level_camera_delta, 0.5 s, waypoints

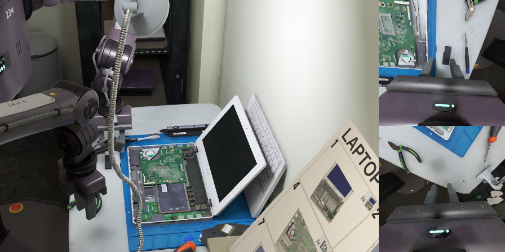R -197 797 767, 0 100 1, 68 0 -73, 26. L -180 869 1071, 1 100 -6, -99 1 -14, 41. Base. Camera 916, 2 59 81, 100 -4 0

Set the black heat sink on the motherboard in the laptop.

R500500500 L486500494507500501492 B500500500
